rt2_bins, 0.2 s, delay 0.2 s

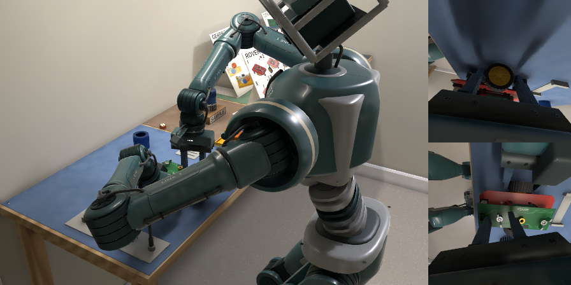R 352 36 97, 0 0 -100, 95 32 0, 37. L 400 103 34, 0 -54 -84, 100 0 -1, 66. Base. Camera -257 911 745, 47 -75 -47, -85 -52 0

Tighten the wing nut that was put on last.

0 128 128 128 128 128 128 254 128 128 128 128 128 128 103 128 128 128
